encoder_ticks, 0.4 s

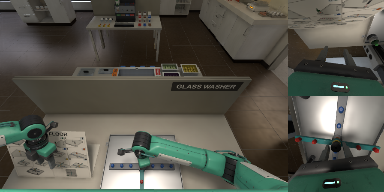R joints 29 17 -74 110 -143 100 153, 330 13 138, -8 1 -100, 96 28 -8, 43. L joints 70 82 -105 126 76 -81 28, 298 428 240, -33 10 -94, -31 -95 0, 53. Torso joints 918. Base. Head 0 48. Camera 132 3 867, 67 0 -74, 0 -100 0
2374,2242,1202,3295,426,3187,3788,43,2841,2981,851,3476,2913,1123,2372,53,918,0,0,2048,2049,2594

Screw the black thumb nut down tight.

2491,2262,1080,3295,518,3110,3347,43,2842,2982,851,3477,2913,1123,2372,53,918,0,0,2048,2049,2595
